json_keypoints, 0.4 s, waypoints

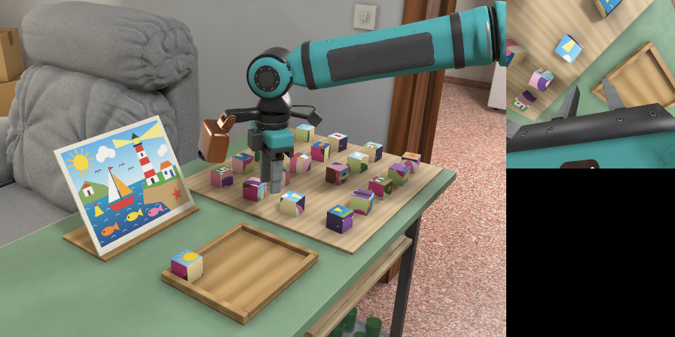R 676 237 107, 0 0 -100, -85 52 0, 43. Camera 114 1014 577, 56 -72 -42, -79 -62 1
{"arm": {"points": [675.8, 236.4, 226.5, 702.5, 220.5, 106.4, 648.9, 253.4, 106.6]}}

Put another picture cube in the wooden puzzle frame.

{"arm": {"points": [670.6, 61.7, 226.9, 688.8, 36.2, 106.9, 652.3, 87.5, 107.0]}}
